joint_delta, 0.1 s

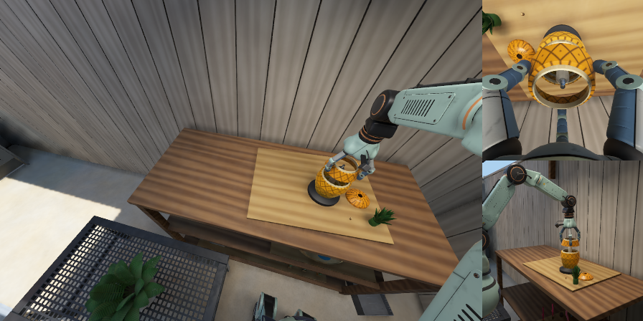R joints -2 20 90 0 58 -60, 528 24 211, 9 1 -100, 47 88 5, 103, tips 0 -61 148, 52 28 147, -50 27 147. Torso joints 285. Base. Camera 44 238 672, 61 24 -76, 37 -93 0

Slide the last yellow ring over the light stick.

R500508519497471504485t500511500i483492500m516492500 B500500500
